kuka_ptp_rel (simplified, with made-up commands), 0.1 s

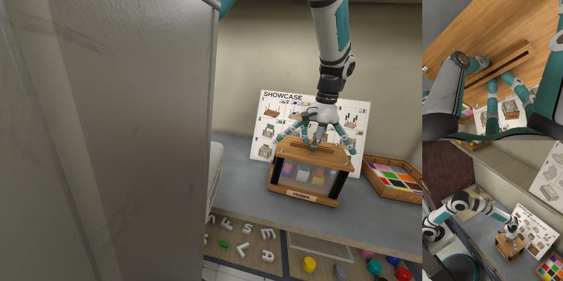R joints 38 41 90 -1 49 -32, 529 -363 182, 0 -1 -100, 100 -8 0, 30, tips 0 -23 147, 111 -36 130, 13 18 146, -14 18 147, -112 -36 130. Torso joints 824. Base. Camera -141 -151 486, 87 19 -46, 24 -97 6

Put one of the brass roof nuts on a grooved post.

PTP_REL {A1 -0.06, A2 -1.01, A3 0.01, A4 0.01, A5 1.00, A6 0.04}
GRIP(29.2)
